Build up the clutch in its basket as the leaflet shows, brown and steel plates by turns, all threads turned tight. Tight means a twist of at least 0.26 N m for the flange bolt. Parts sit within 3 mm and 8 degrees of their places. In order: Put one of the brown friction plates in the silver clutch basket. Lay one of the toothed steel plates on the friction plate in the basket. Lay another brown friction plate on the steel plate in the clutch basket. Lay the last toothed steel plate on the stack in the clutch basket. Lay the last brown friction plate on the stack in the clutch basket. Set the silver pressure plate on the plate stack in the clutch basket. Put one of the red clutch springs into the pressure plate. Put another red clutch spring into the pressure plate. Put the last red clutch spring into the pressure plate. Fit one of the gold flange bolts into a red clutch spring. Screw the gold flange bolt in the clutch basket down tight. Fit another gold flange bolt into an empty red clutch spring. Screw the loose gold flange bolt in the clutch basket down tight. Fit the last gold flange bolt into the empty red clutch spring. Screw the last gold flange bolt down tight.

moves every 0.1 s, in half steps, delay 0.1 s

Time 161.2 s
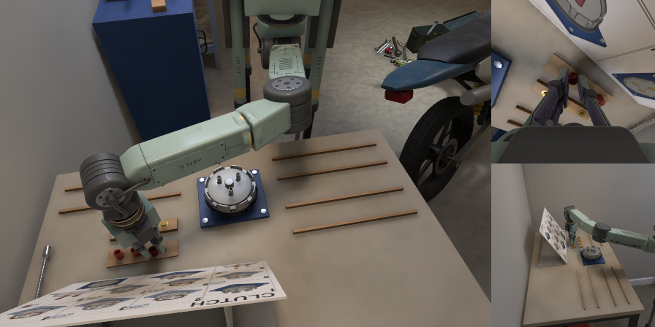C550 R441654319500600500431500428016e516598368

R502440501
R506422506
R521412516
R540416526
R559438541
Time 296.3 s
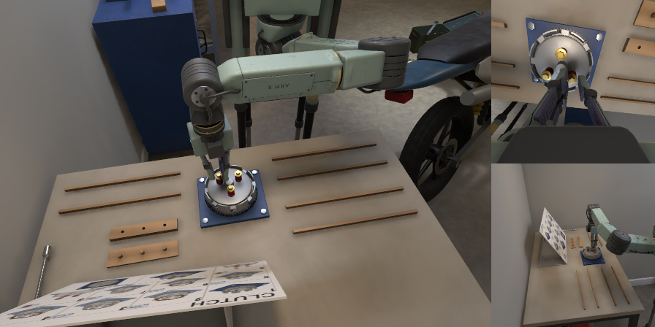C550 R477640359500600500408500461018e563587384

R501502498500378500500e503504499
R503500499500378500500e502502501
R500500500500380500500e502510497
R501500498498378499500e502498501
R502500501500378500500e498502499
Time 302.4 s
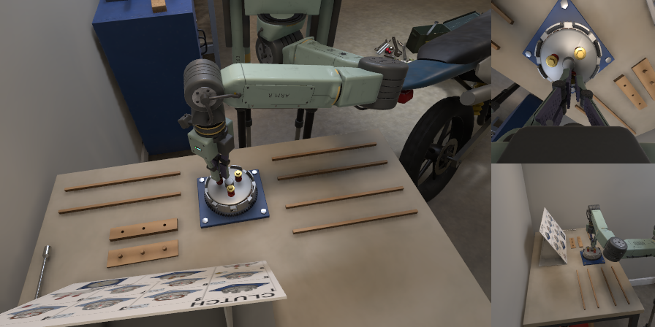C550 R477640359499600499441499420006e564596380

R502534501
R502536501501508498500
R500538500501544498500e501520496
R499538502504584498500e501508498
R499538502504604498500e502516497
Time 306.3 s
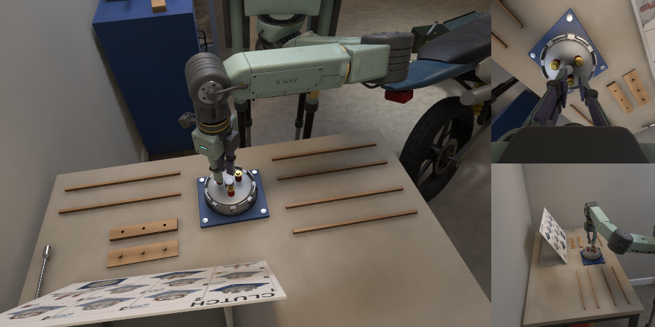C550 R481635355500600500467500405020e565584385

R510502488500400500500e505500503
R512502486500400500500e505502503
R512502486500404500500e504498505
R513506484500418500500e504492508
R512510486498442499500e506504502
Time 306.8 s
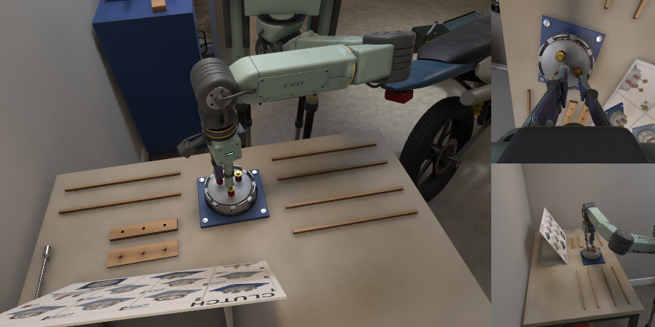C550 R483635351500600500547501412020e566584386

R507510493498470499500e505524492
R501508498500490500500e504526491
Re502514494
R500502500
hold
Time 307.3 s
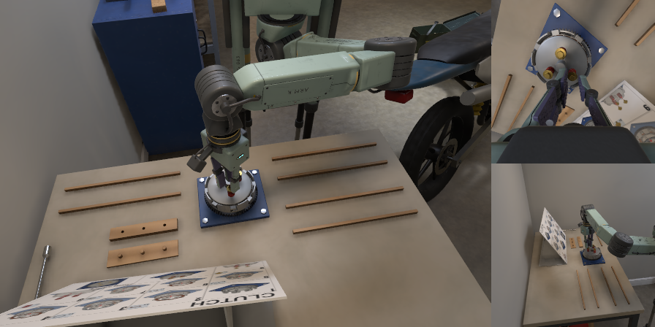C550 R485637350500600500570500428020e567588385

hold
hold
R500502500500488500500
R502506501500476500500
R502506501500470500500
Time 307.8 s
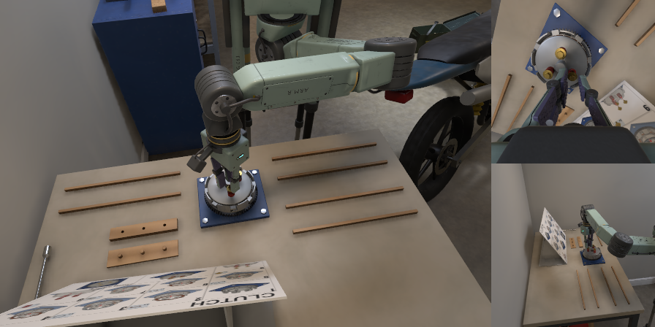C550 R485638350500600500571500430020e567588385

R500506500500472500500
R500510500500480500500
R500512500500488500500
R500508500
hold
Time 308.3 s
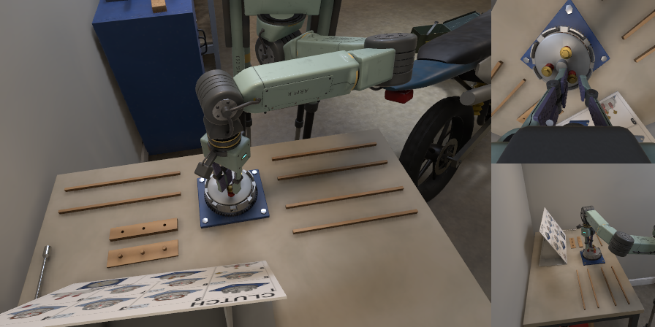C550 R485640350500600500584500446020e567586386

hold
R500500500500500500481
hold
hold
hold
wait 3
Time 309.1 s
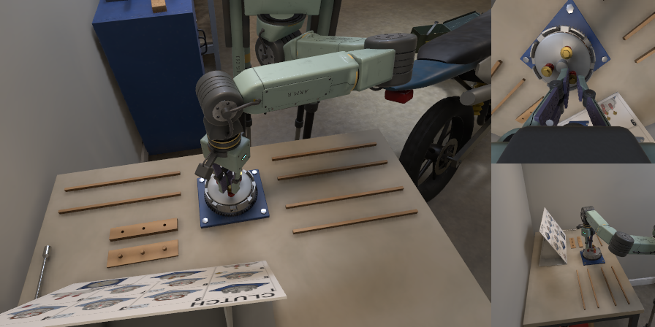C550 R485640350500600500585500447010e567586386

hold
hold
hold
hold
hold
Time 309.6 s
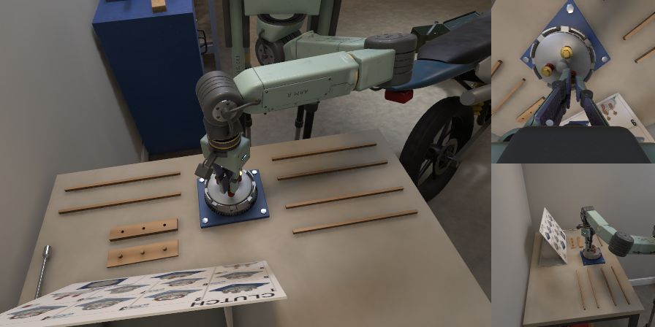C550 R485640350500600500585500447007e567586386

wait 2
R500506500
R500512500
R500516500
R500522500
R502526501
R502528501
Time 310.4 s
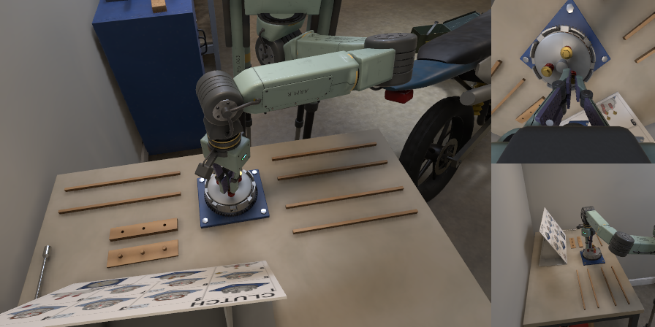C550 R485640350500600499585500447006e568587386

hold
hold
R500532500
R500536500503508499500
R500536500503542499500
R501536498503582499500
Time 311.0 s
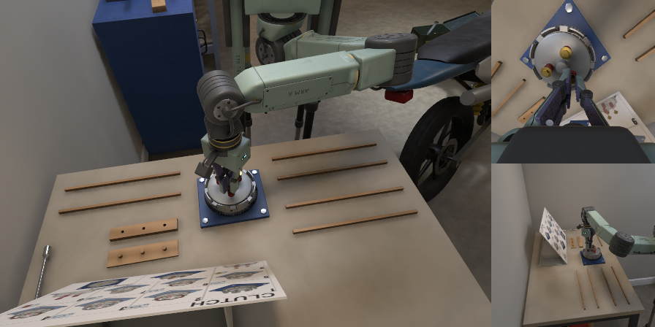C550 R485640350499600499582500443006e568587386

R500534500501604498500
R498534499501610498500
R498534499502610497500
R500534500501612498500
R501534498503610499500
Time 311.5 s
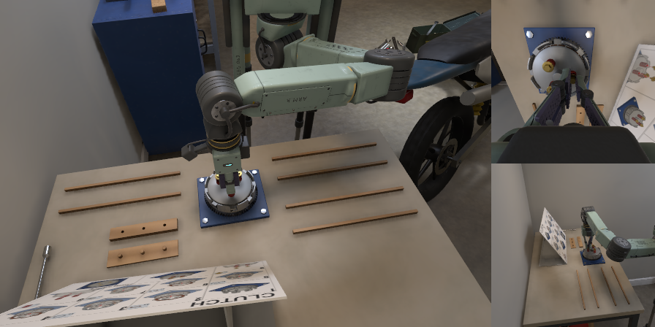C550 R484640350500600499505499400009e567594383

R501534498503608499500e502518497
R501534498501610498500e503512499
R501534496501608498500e503526495
R499534497503610499500e502518497
R500534500503608499500e504506501
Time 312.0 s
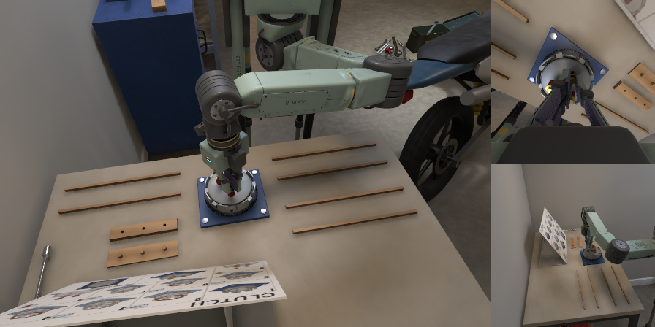C550 R484640350500600499421499438008e567597382

R501534498501610498500e504516498
R499534497503602499500e502518497
R498534496503566499500e501510498
R498534496503528499500e501510498
hold
